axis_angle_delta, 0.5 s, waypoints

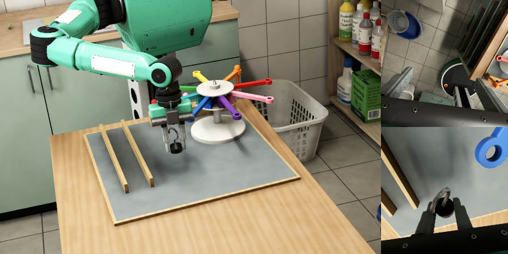R 716 -266 964, 12 -3 -99, 30 96 1, 31. L 569 348 1238, 0 0 -100, 0 -100 0, 110. Base. Camera 2109 -819 1794, -81 35 -46, 44 89 -9

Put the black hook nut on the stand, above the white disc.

right position: 2.2 1.6 -3.4; rotation: 0.39 0.49 -0.78 52.8; gripper: 2.1
left position: 0.0 0.0 0.0
base: 0.0 0.0 0.0
